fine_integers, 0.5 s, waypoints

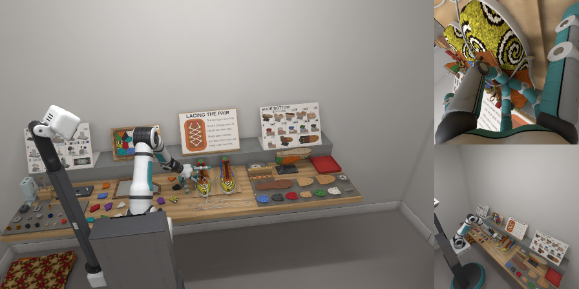R 598 -248 81, 25 -66 -71, 96 27 9, 4, tips 0 -9 133, 111 -36 131, 7 8 133, -7 8 133, -112 -37 129. Base. Camera -833 -279 1203, 85 -6 -53, -10 -99 -5
59797,-24773,8098,15009,19080,-5148,421,0,-900,13278,11085,-3580,13113,670,826,13336,-689,816,13308,-11249,-3674,12929,0,0,0

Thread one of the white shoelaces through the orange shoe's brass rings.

59779,-24755,8076,15010,19077,-5155,0,0,-395,13295,11288,-3633,12909,98,64,13405,-164,177,13313,-11269,-3688,12908,1,6,4
